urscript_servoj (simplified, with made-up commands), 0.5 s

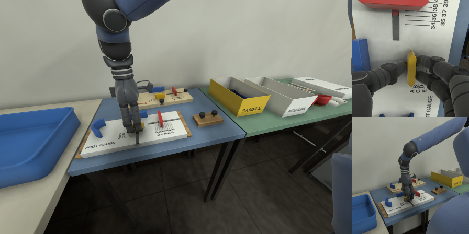R joints 145 10 -113 120 -50 45 16, 504 102 44, -7 -2 -100, -99 -13 8, 16, tips 0 -19 175, 15 19 177, -15 20 177. Torso joints 303. Base. Camera 141 -12 335, 80 -9 -59, -11 -99 0
servoj([2.5289, 0.1785, -1.9709, 2.0883, -0.8763, 0.7869, 0.2816])
rq_move(229)
set_thumb([0.000, -0.019, 0.175])
set_index([0.015, 0.019, 0.177])
set_middle([-0.015, 0.020, 0.177])
set_torso([0.303])
set_base([0.000, 0.000, 0.0000])

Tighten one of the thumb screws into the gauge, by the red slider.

servoj([2.5391, 0.1833, -1.9661, 2.0825, -0.8830, 0.8030, 0.2749])
rq_move(202)
set_thumb([0.000, -0.028, 0.176])
set_index([0.015, 0.027, 0.178])
set_middle([-0.015, 0.027, 0.178])
set_base([0.000, 0.000, 0.0001])
